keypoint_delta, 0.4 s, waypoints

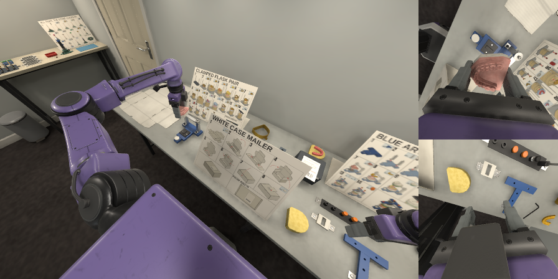R 455 491 35, 0 100 0, 99 0 -15, 63. L -149 478 561, 0 100 -1, 22 1 97, 64. Base. Head 37 52. Camera 675, 0 79 62, 100 0 0

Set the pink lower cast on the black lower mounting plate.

R500500500 L499612501530500484472502522 B500500500
